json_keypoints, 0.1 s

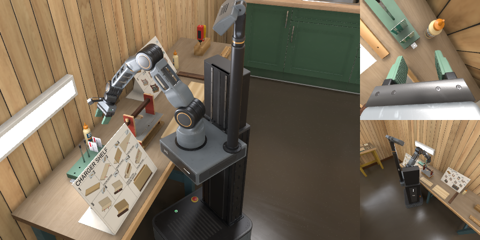R 329 -427 177, 48 -11 -87, 4 -99 15, 60. Base. Camera 844 1057 1305, -45 -65 -61, -80 59 -5
{"arm": {"points": [271.5, -413.5, 281.1, 327.4, -387.9, 170.7, 330.7, -466.4, 182.7]}, "base": [0.0, 0.0, 0.000]}

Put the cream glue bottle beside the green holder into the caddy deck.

{"arm": {"points": [270.0, -435.0, 252.6, 341.5, -413.8, 150.5, 335.8, -492.4, 161.2]}, "base": [0.1, 0.0, 0.000]}
